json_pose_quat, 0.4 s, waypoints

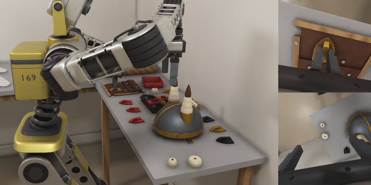R 377 -143 333, 0 0 -100, 0 100 0, 110. L 246 573 23, 0 0 -100, -20 98 0, 11. Base. Camera 146 -1084 651, 13 92 -37, 99 -13 2
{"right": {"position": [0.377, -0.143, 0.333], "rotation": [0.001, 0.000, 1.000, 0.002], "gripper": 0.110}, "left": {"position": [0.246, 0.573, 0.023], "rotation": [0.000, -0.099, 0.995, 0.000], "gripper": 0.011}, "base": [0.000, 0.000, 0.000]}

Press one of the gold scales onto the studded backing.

{"right": {"position": [0.379, -0.140, 0.334], "rotation": [0.000, 0.000, 1.000, 0.000]}, "left": {"position": [0.245, 0.573, 0.021], "rotation": [-0.013, -0.099, 0.995, -0.004], "gripper": 0.036}}
